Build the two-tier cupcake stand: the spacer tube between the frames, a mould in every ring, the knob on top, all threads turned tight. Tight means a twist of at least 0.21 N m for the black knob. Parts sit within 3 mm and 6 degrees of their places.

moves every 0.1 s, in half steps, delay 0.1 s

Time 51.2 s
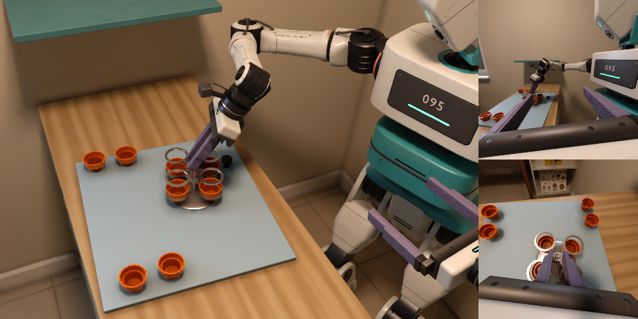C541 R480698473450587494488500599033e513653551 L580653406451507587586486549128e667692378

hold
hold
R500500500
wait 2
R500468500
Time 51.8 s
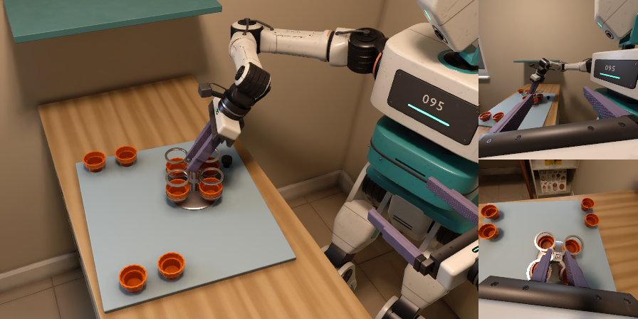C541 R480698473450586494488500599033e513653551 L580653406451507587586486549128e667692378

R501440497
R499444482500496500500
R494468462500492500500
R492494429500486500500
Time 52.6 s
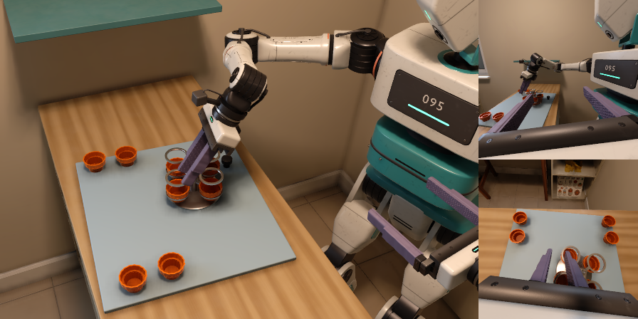C541 R478692447452586484468500595049e509653530 L580653406451507587586486549128e667692378

R489532391498476504500
R491536390498474504500
R490536393497474502500
R490540397498474501500
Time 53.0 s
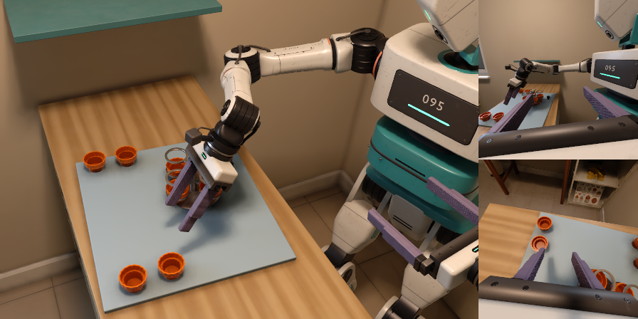C541 R475699423455586475451500587070e510656514 L580653406451507587586486549128e667692378

R492540408499476503500
R495538438498484504500
R497532470497492502500
R498520492
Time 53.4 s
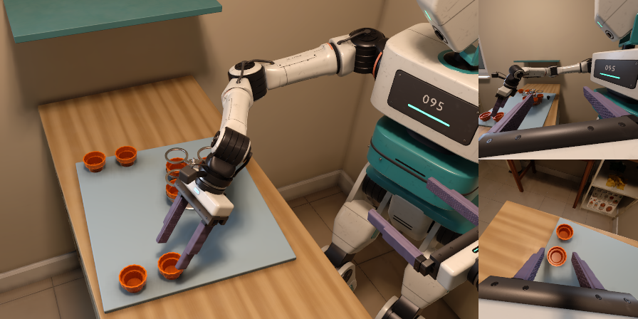C541 R474707409457585469441500581070e513659504 L580653406451507587586486549128e667692378

hold
hold
hold
R498514501
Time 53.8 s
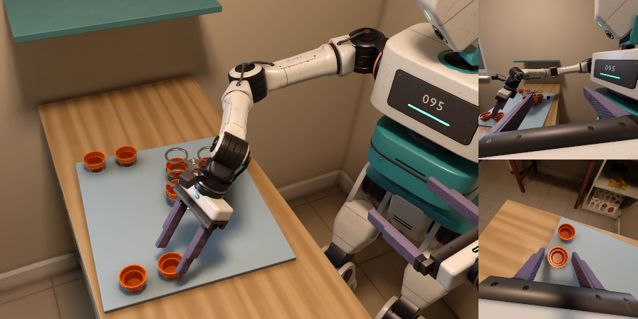C541 R474708409458585468441500580070e513659505 L580653406451507587586486549128e667692378

R498528501
R498528501
R498518501
R500508500
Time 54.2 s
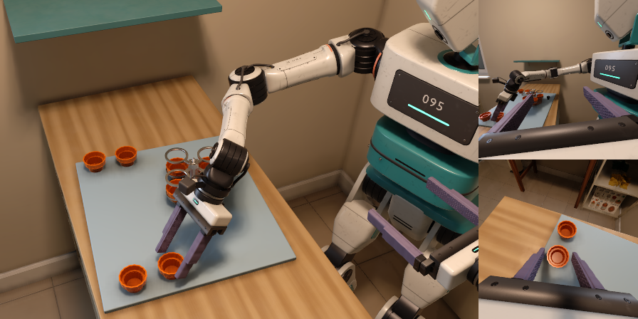C541 R474713410457585468441500580070e513662505 L580653406451507587586486549128e667692378

hold
hold
R500500500500500500484
hold
R500502500
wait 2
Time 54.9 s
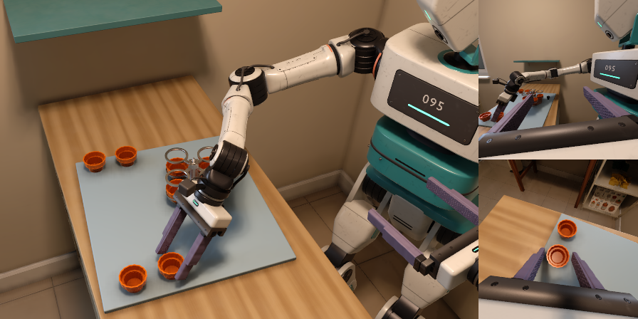C541 R474714410457585468441500580057e513662505 L580653406451507587586486549128e667692378

hold
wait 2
R501472513500502500500
R499442531500504500500
R497432557500508500500
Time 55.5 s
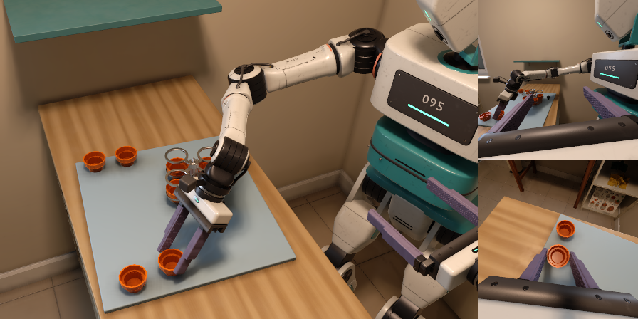C541 R474709411457585469441500581057e513661506 L580653406451507587586486549128e667692378

R497440580502510499500
R496446594502510499500e483470576
R496452599502510499500e488472580
R497456600502510499500
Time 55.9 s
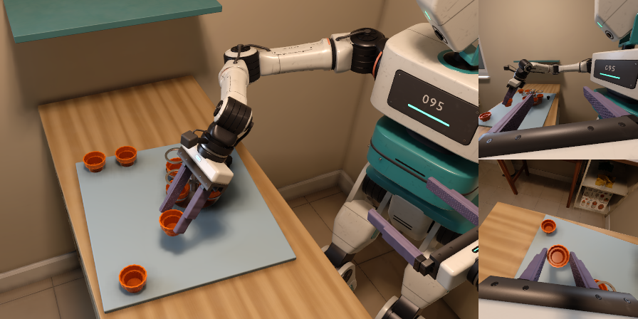C541 R473695432454584472448500585057e509654524 L580653406451507587586486549128e667692378

R497460600502510499500
R496466603500512500500
R496474603500512500500
R497496584502508499500
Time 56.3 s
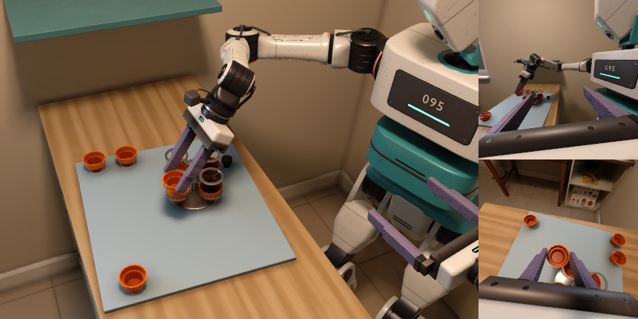C541 R473687454452584475455500589057e510651543 L580653406451507587586486549128e667692378

R497520559502506499500
R499536531
R499538510
R498524501
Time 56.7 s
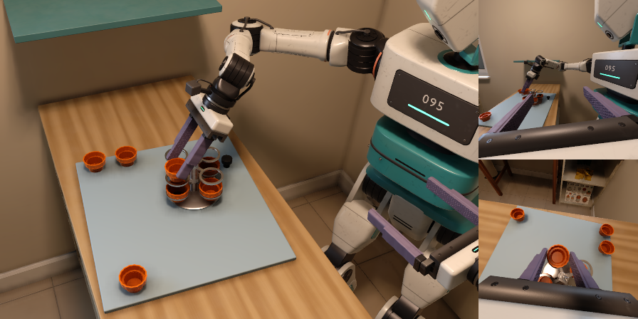C541 R472694462452584477457500590057e512652550 L580653406451507587586486549128e667692378

hold
hold
R502508499501502497500
R500512500501502497510
R500510500500500500507
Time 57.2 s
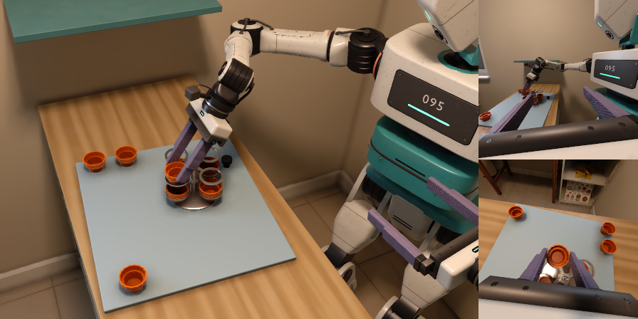C541 R472695462452585478458500591057e512653550 L580653406451507587586486549128e667692378

hold
R500502500
hold
hold
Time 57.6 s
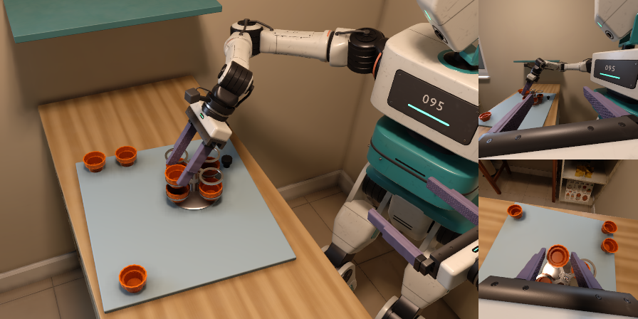C541 R472696462452585478458500591064e512653550 L580653406451507587586486549128e667692378

hold
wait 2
R498474492500498500500
R495450480500496500500
R489454451500494500500
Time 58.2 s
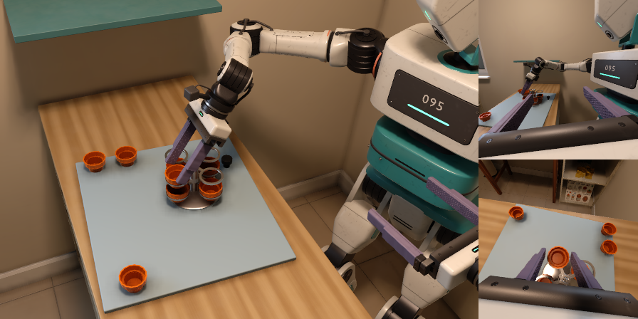C541 R472693461452585477457500590064e512653550 L580653406451507587586486549128e667692378

R479472422498492501500
R473492407499490503500
R473508403499490503506
R473518403499490503500
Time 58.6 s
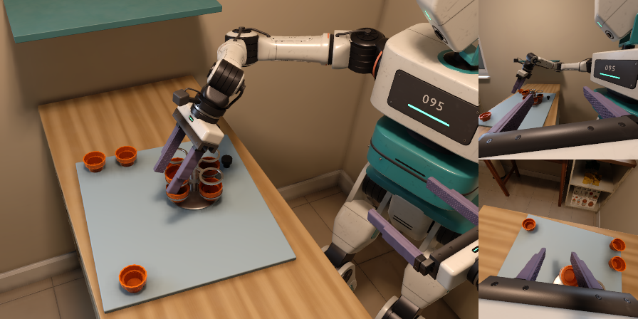C541 R467689441454585474450500587064e509652530 L580653406451507587586486549128e667692378

R473522403499490503500
R474526405497490502500
R474530405497490502500
R473534407498490504500
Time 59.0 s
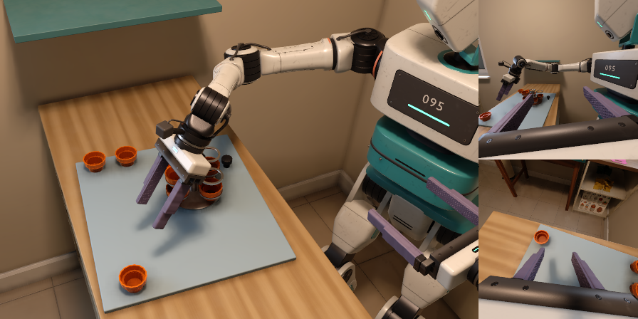C541 R461694420456584470444501583070e510653512 L580653406451507587586486549128e667692378

R476538408498490504500
R477544419499490503500
R480548431499490503500
R487546457
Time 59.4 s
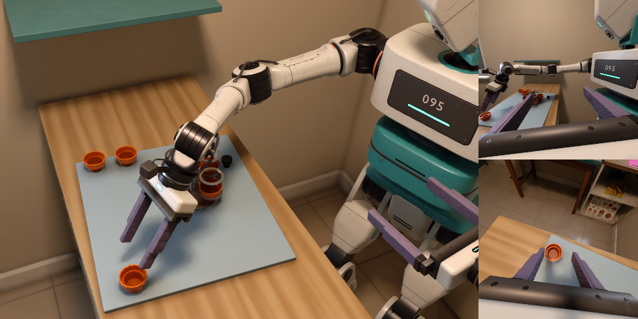C541 R456703403457584466438500579070e517654493 L580653406451507587586486549128e667692378

R495538482
R498522497498498501500
R498506501498498501500
hold
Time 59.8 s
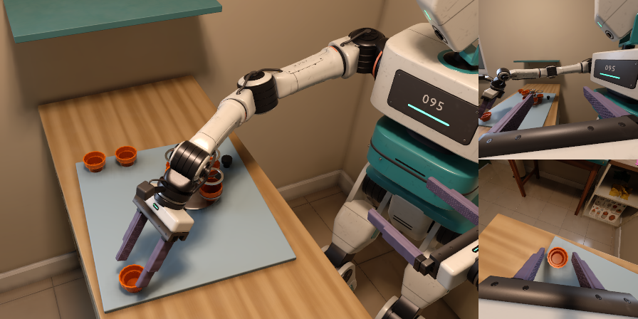C541 R455708400457583465437500578070e518656491 L580653406451507587586486549128e667692378

R500500500
hold
hold
Re505518497
Re509528492
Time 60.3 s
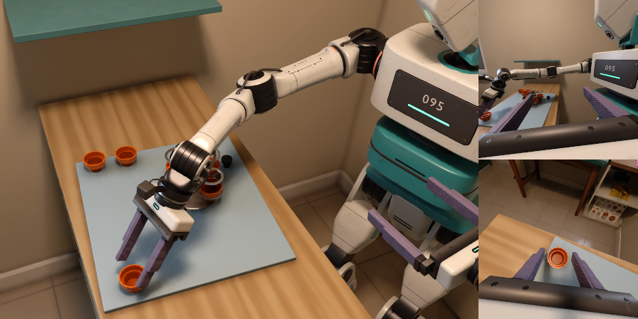C541 R455708400457583465437500578070e519658491 L580653406451507587586486549128e667692378

Re511528491
Re511524491
Re513524490
Re513522490
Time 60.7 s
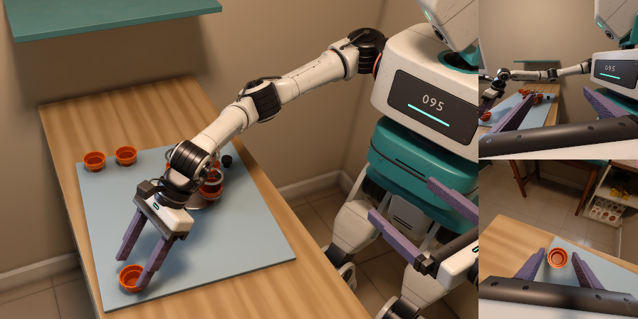C541 R455708401457583465437500578070e521663489 L580653406451507587586486549128e667692378

hold
hold
hold
R501512502
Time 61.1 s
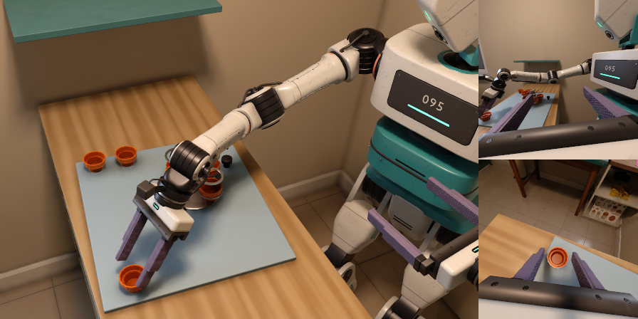C541 R455708401457583465437500578070e522665488 L580653406451507587586486549128e667692378

R501526502
R499528503
R500518500
R500508500
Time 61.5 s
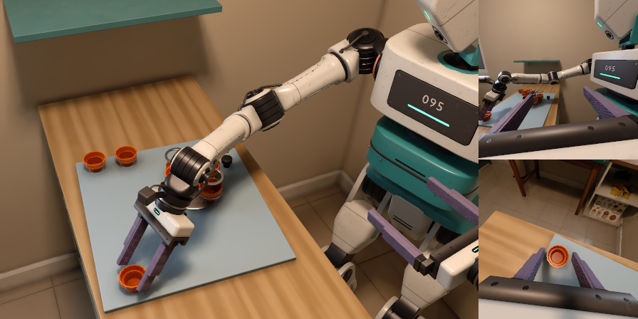C541 R455713401457583465437500578070e522667489 L580653406451507587586486549128e667692378

hold
hold
R500500500500500500484
R500502500
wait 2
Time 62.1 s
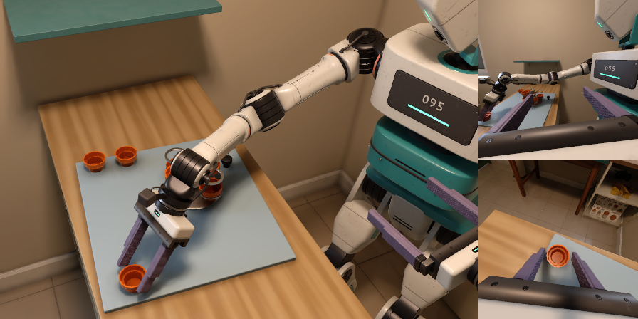C541 R455713401457583465437500578062e522667489 L580653406451507587586486549128e667692378

hold
hold
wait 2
R503480514500502500500
R506460531500506500500
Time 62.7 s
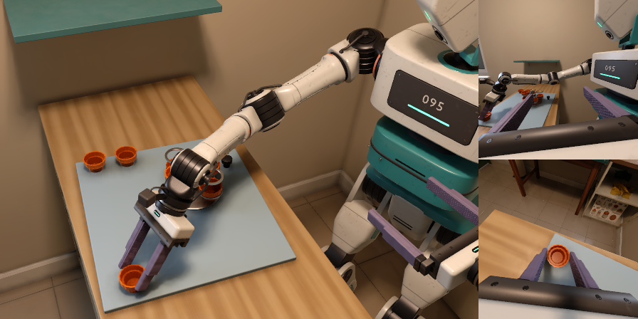C541 R456712402457583465437500578057e522668490 L580653406451507587586486549128e667692378

R508450560500510500500
R513450580500512500500e476520571
R515450592500512500500e478520575
R517452596500512500500
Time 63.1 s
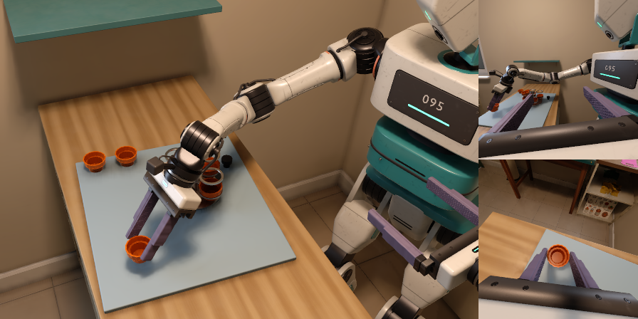C541 R458702415454583468443500582057e518670500 L580653406451507587586486549128e667692378

R517454596502512499500
R516454597502514499500
R516454597502514499500
R517456599501514497500e486478577
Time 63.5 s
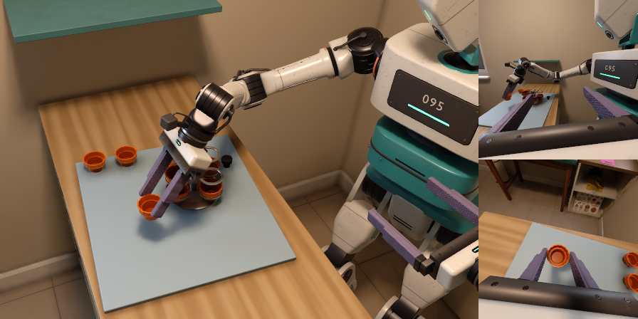C541 R462691438450582473452500588057e513671520 L580653406451507587586486549128e667692378

R517458599501512497500e488472580
R518460600502512499500e495478576
R518466600502514499500e499468583
R519474602501514497500e505466589
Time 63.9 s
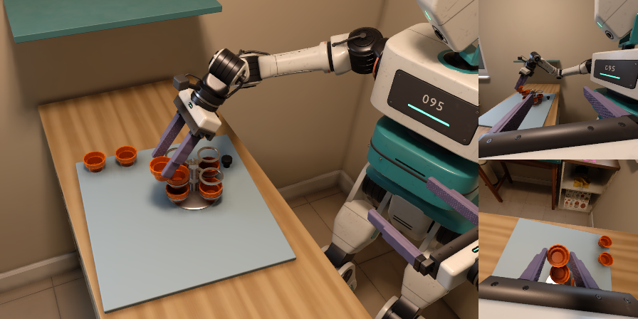C541 R466682460448582478461500592057e512666538 L580653406451507587586486549128e667692378

R520490604501514497500
R518512598502512499500
R513538571500510500500
R507560542499510498500
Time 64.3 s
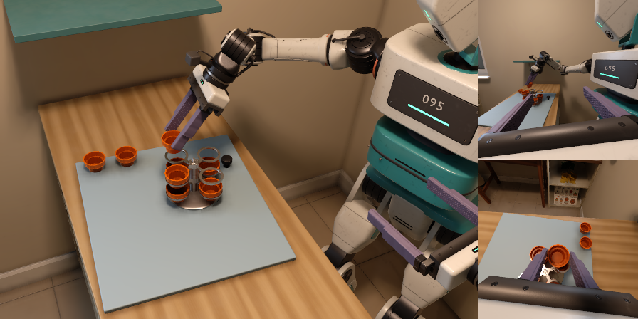C541 R470683478446582482468500595057e515662554 L580653406451507587586486549128e667692378

R501560518
R500544504502502499500
R501524502
R500508500
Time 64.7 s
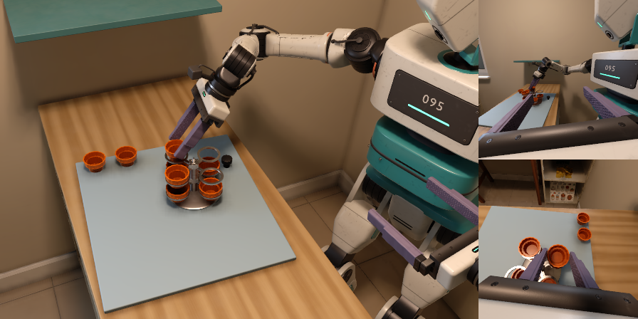C541 R470694482446583484472500596057e519662562 L580653406451507587586486549128e667692378

hold
hold
R500506500
R499510498500500500507
R500508500
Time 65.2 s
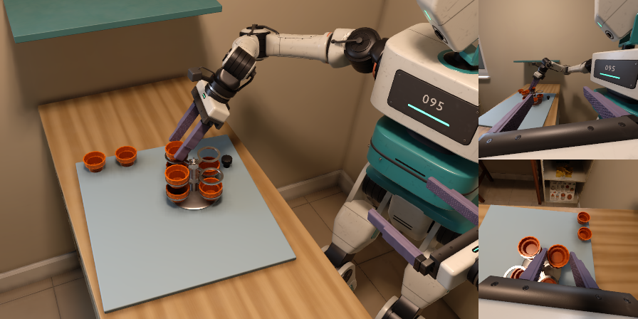C541 R470695482446583484472500596057e519663563 L580653406451507587586486549128e667692378

R500504500
R500502500
hold
hold
hold
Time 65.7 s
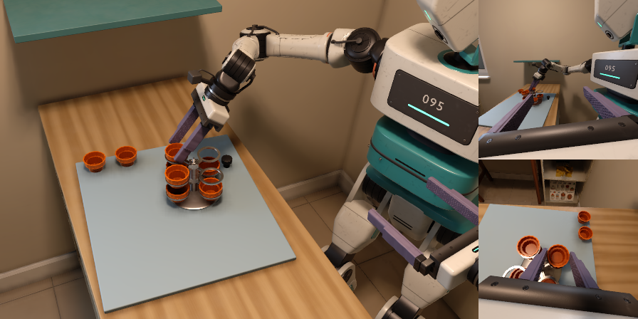C541 R470696482446583484472500596057e519663563 L580653406451507587586486549128e667692378

hold
hold
hold
R495474503499502498500
R486450508499506498500
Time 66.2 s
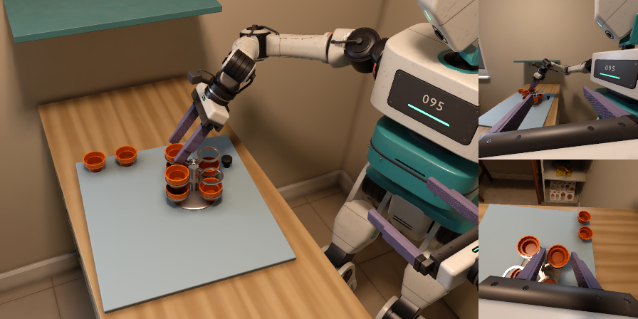C541 R470696482446583484472500596064e519663562 L580653406451507587586486549128e667692378

R460460518501508497500
R435488527502508496506
R420514534501510497500
R417532536501510497500
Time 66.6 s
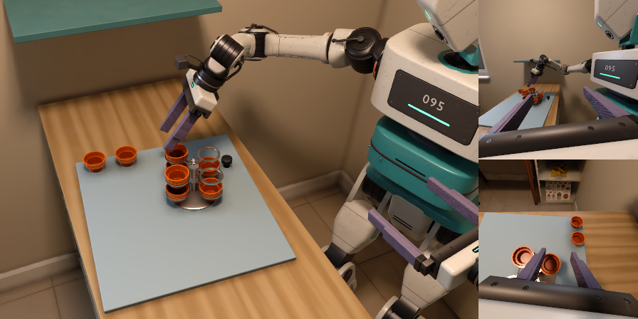C541 R460689486448584488478500597064e518662560 L580653406451507587586486549128e667692378

R416544538501510497500
R419550536501512497500
R425554533501512497500
R433552528501510497500
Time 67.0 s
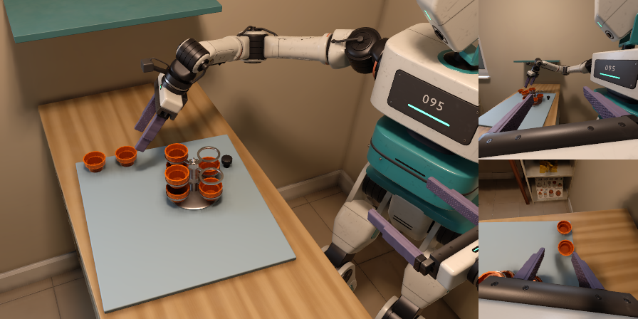C541 R442699494450586493486500599070e517664557 L580653406451507587586486549128e667692378

R458544519
R483534507501502502500
R497520502
hold
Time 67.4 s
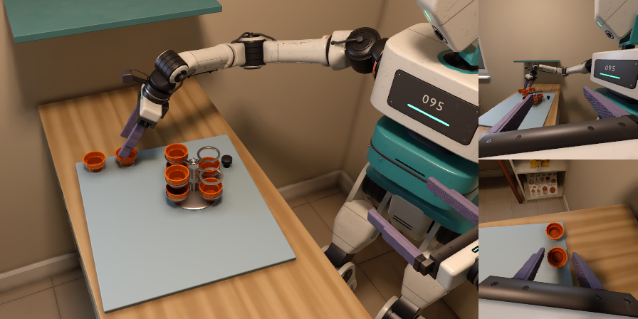C541 R435708498451587495489500599070e517666556 L580653406451507587586486549128e667692378

hold
hold
R500512500
R502526499
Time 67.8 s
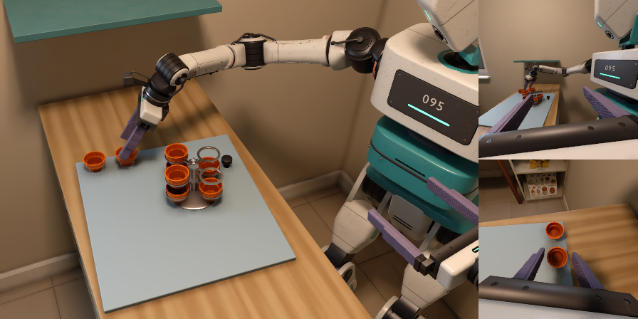C541 R434708498450587495489500599070e517666556 L580653406451507587586486549128e667692378

R502526499
R500518500500500500484
R500510500
hold
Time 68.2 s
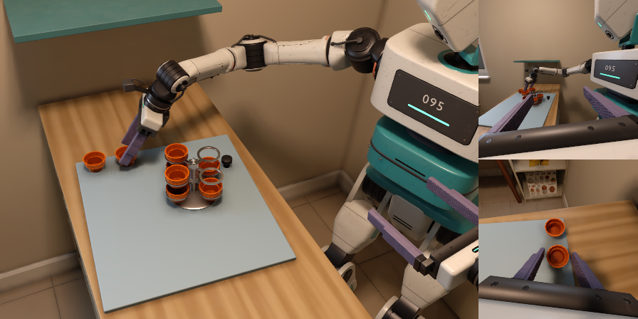C541 R435713498450587495490500599070e518668556 L580653406451507587586486549128e667692378

hold
R500500500
hold
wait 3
R503466498
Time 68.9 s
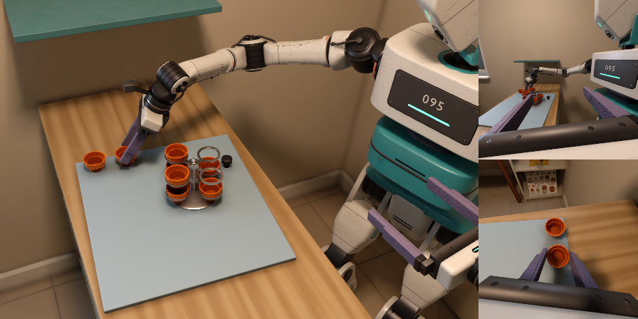C541 R435713498450587495489500599056e518668556 L580653406451507587586486549128e667692378

R507430496500502500500
R519408489
R535406480
R554414470
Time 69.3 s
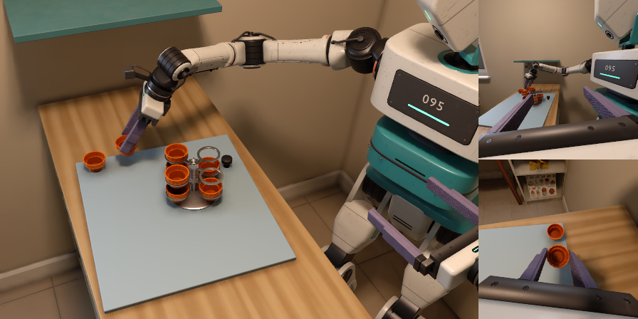C541 R437701496450587495490500600056e516664555 L580653406451507587586486549128e667692378

R570430461500502500500
R579448453
R586462449e490492474
R591474446e489476481
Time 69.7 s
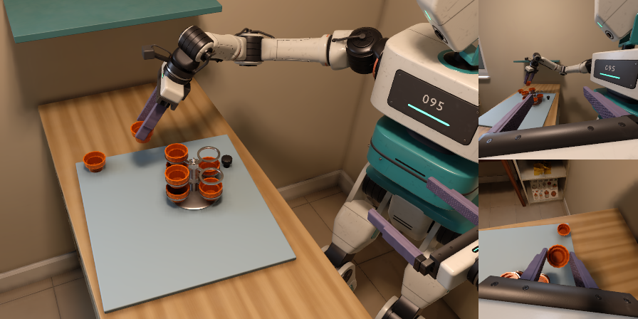C541 R451685488450586496491500600056e514662551 L580653406451507587586486549128e667692378

R593484445499502498500e488468479
R595492444e488470475
R597500443e488468466
R596508446e488468459
